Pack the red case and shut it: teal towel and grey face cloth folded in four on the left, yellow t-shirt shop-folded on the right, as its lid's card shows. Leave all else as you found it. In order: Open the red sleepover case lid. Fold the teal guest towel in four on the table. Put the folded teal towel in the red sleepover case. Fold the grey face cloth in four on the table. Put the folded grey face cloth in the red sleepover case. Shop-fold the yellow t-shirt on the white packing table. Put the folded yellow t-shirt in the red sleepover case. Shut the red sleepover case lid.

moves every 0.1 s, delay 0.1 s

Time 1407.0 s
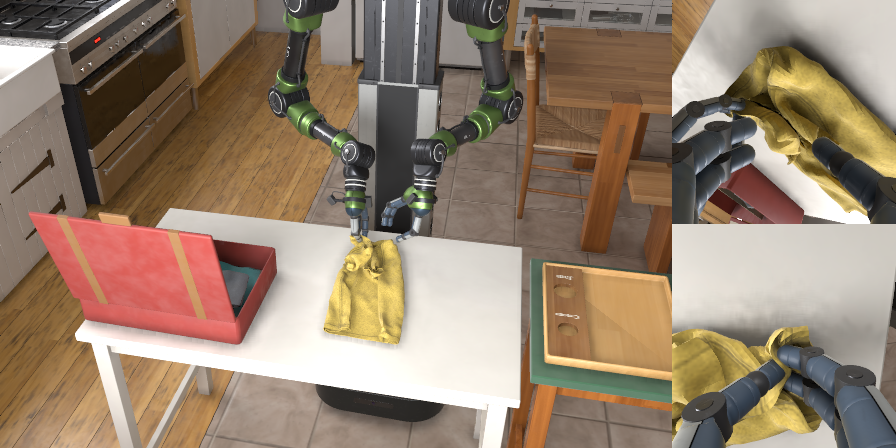C534 R513796673511599497527500596000t500493646i512503647m488504647e461727760 L537783661447585502546530417043t500531646i512471647m488470646e618724737

L507504507494521487500
L507503506494521487500
L507503505494521487500
L507502504493521487500
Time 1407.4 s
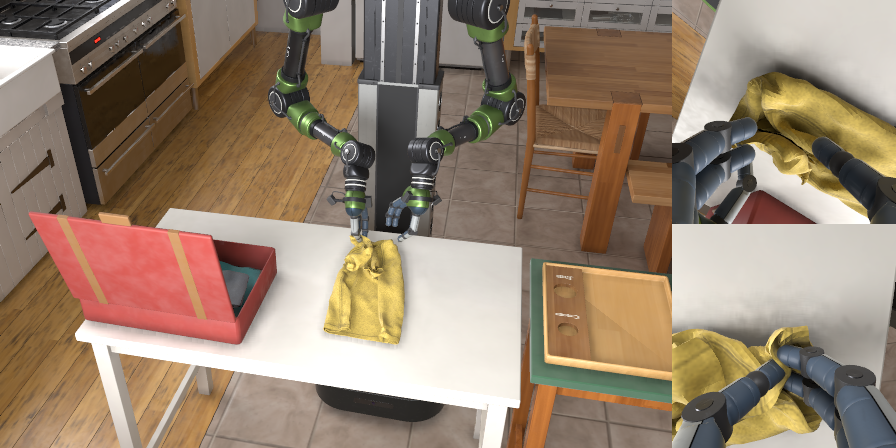C534 R513796673511599497527500596000t500493646i512503647m488504647e461727760 L539784663459591506532521407043t500531646i512471647m488470646e619724735

L507502503493521487500
L507501502493521487500
L507501500493521487500
L507500500493520487500
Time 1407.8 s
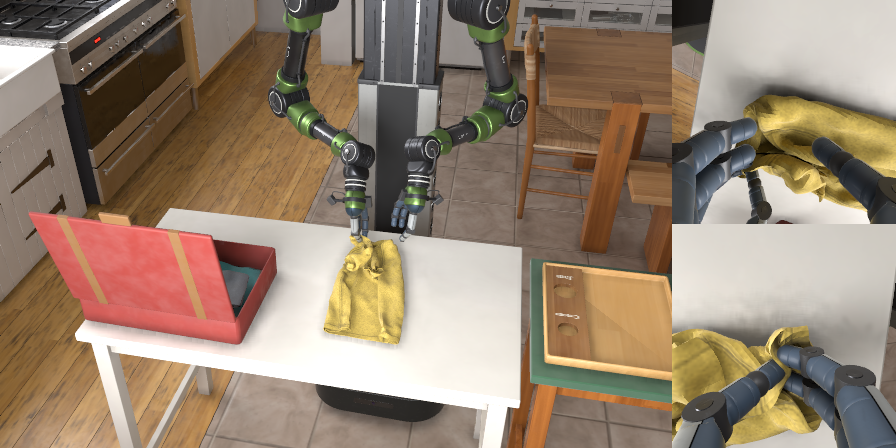C534 R513796673511599497527500596000t500493646i512503647m488504647e461727760 L542784664473596507513511401043t500531646i512471647m488470646e621724733

L507500499493519488500
L506499499493517489500
L505499498494515490500
L504498498495512492500
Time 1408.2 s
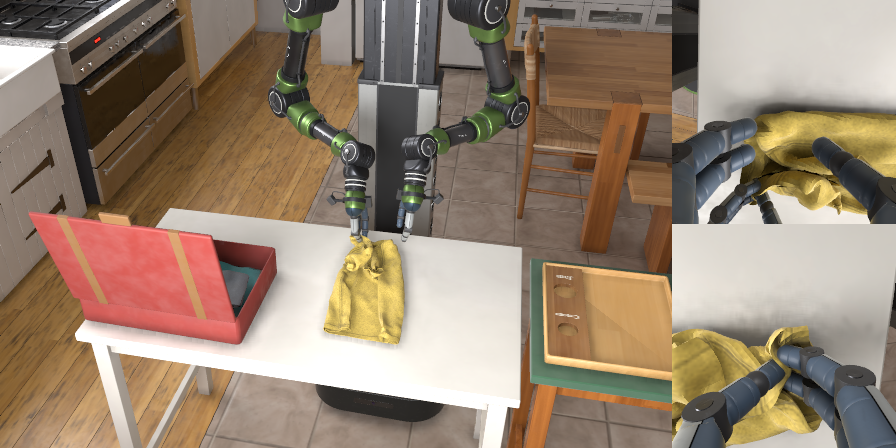C534 R513796673511599497527500596000t500493646i512503647m488504647e461727760 L544785664487599504494503400043t500531646i512471647m488470646e621724731

L503499499497509494500
L502499499
L501499500499503498500
hold
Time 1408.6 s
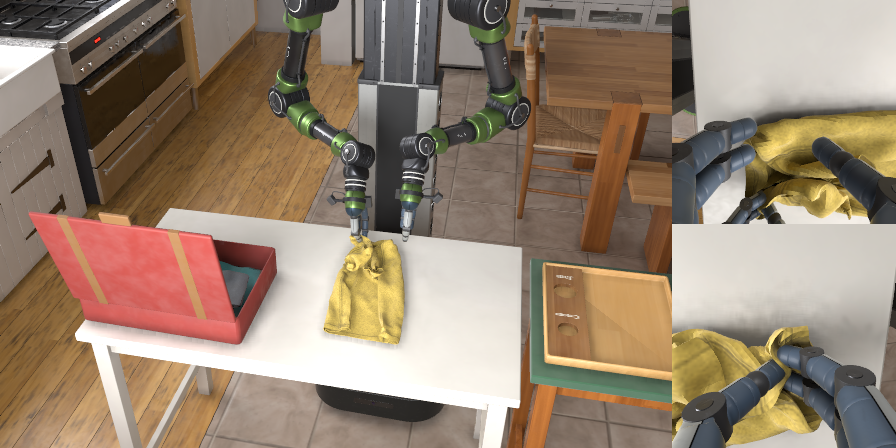C534 R513796673511599497527500596000t500493646i512503647m488504647e461727760 L545784663493600501484500401043t500531646i512471647m488470646e622725730

hold
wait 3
L500501500
hold
hold
